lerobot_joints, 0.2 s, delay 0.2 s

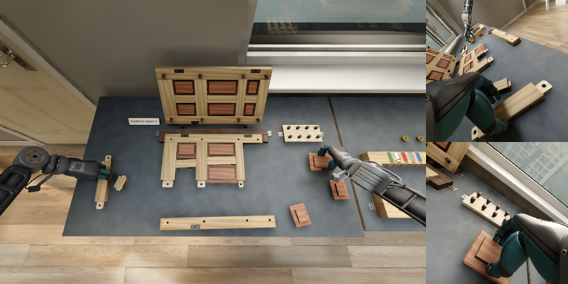R joints -9 81 -33 105 24 -25 62, 423 -467 35, 1 0 -100, 100 -5 1, 43, tips 15 14 124, 24 72 125, 7 72 125, -10 40 61. L joints -11 67 -11 88 106 -70 -101, 353 457 46, 0 1 -100, -1 100 1, 42, tips 16 -18 124, 24 -76 125, 6 -75 125, -10 -40 66. Torso joints 427. Base. Head 0 69. Camera 216 0 785, 36 0 -93, 0 -100 0
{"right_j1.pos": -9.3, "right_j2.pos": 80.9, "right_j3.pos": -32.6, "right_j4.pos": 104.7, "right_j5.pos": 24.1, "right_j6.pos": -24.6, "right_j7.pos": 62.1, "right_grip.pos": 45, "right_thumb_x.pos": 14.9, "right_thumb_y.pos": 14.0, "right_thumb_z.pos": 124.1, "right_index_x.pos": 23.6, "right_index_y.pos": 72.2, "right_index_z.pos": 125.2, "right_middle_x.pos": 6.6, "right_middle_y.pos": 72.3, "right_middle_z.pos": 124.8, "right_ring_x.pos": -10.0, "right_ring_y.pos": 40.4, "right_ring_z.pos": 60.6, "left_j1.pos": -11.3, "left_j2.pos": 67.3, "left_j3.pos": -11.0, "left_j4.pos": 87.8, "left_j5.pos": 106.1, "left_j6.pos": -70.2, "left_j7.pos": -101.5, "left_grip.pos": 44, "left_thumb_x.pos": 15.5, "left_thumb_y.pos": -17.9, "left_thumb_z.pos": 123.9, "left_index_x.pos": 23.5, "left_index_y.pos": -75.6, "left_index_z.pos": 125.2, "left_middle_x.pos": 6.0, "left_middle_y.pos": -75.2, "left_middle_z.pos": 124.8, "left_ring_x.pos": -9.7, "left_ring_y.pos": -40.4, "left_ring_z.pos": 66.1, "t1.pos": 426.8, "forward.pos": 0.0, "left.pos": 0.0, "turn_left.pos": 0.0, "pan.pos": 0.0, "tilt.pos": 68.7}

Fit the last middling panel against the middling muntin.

{"right_j1.pos": -12.2, "right_j2.pos": 86.0, "right_j3.pos": -30.0, "right_j4.pos": 117.1, "right_j5.pos": 18.2, "right_j6.pos": -32.8, "right_j7.pos": 73.0, "right_grip.pos": 29, "right_thumb_x.pos": 15.8, "right_thumb_y.pos": 28.0, "right_thumb_z.pos": 122.2, "right_index_x.pos": 22.6, "right_index_y.pos": 62.9, "right_index_z.pos": 123.2, "right_middle_x.pos": 6.4, "right_middle_y.pos": 65.1, "right_middle_z.pos": 122.9, "right_ring_x.pos": -10.0, "right_ring_y.pos": 41.0, "right_ring_z.pos": 57.9, "left_j1.pos": -11.4, "left_j2.pos": 67.4, "left_j3.pos": -10.9, "left_j4.pos": 87.9, "left_j5.pos": 106.2, "left_j6.pos": -70.2, "left_j7.pos": -101.5, "left_grip.pos": 44, "left_thumb_x.pos": 15.4, "left_thumb_y.pos": -17.9, "left_thumb_z.pos": 123.9, "left_index_x.pos": 23.6, "left_index_y.pos": -75.8, "left_index_z.pos": 124.9, "left_middle_x.pos": 6.0, "left_middle_y.pos": -75.9, "left_middle_z.pos": 124.7, "left_ring_x.pos": -9.8, "left_ring_y.pos": -40.4, "left_ring_z.pos": 66.2, "t1.pos": 426.9, "forward.pos": 0.0, "left.pos": 0.0, "turn_left.pos": 0.0, "pan.pos": 0.0, "tilt.pos": 68.7}
